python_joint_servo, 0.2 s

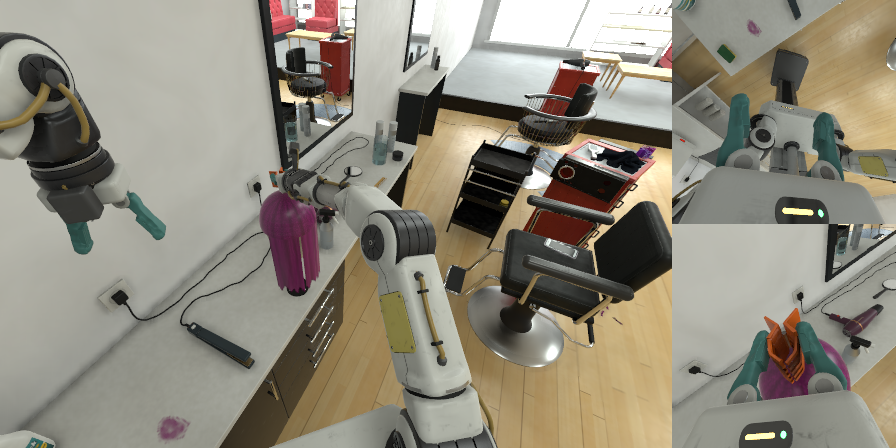R joints 9 50 24 67 146 3 13, 759 -90 528, 91 24 -34, 26 -96 1, 26. L joints 79 28 115 80 153 -110 -151, 371 160 726, 0 0 -100, 0 -100 0, 72. Torso joints 959. Camera 24 -25 997, 71 -22 -67, -30 -95 0
right.servo_j([0.158, 0.872, 0.410, 1.163, 2.557, 0.051, 0.235])
right.gripper.move(0.026)
left.servo_j([1.387, 0.483, 2.011, 1.405, 2.678, -1.919, -2.638])
left.gripper.move(0.072)
torso.move(0.959)

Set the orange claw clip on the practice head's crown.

right.servo_j([0.158, 0.888, 0.415, 1.149, 2.549, 0.040, 0.233])
right.gripper.move(0.020)
